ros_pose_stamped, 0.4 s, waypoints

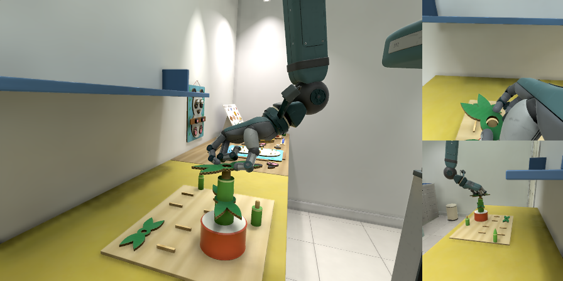R 533 80 181, 36 52 -78, 82 -57 0, 20, tips 17 22 107, 17 70 108, 7 45 65. Camera 563 521 324, 0 -98 -19, -100 -1 4
pose: {position: {x: 0.5331, y: 0.0805, z: 0.1811}, orientation: {x: -0.835, y: -0.436, z: -0.296, w: 0.157}}
gripper: {position: 0.0200}
thumb: {thumb_x: 0.0168, thumb_y: 0.0222, thumb_z: 0.1070}
index: {index_x: 0.0168, index_y: 0.0697, index_z: 0.1082}
middle: {middle_x: 0.0066, middle_y: 0.0447, middle_z: 0.0650}

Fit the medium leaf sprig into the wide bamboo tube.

pose: {position: {x: 0.5333, y: 0.0806, z: 0.1663}, orientation: {x: -0.835, y: -0.436, z: -0.296, w: 0.157}}
gripper: {position: 0.0051}
thumb: {thumb_x: 0.0165, thumb_y: 0.0246, thumb_z: 0.1056}
index: {index_x: 0.0178, index_y: 0.0650, index_z: 0.1064}
middle: {middle_x: 0.0066, middle_y: 0.0447, middle_z: 0.0646}
